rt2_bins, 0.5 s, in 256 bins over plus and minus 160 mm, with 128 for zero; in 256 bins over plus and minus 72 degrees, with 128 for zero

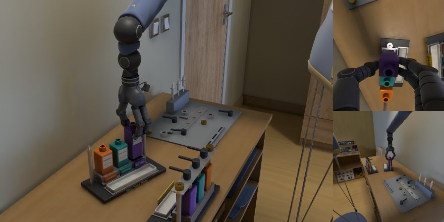R 760 -171 165, -1 0 -100, -66 75 1, 41, tips 0 -32 176, 15 32 178, -15 32 178. Base. Camera 705 1090 841, -5 -90 -43, -100 5 1

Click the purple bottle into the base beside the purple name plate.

0 128 127 124 128 127 128 210 128 128 128 128 128 128 128 128 128 128 128 128
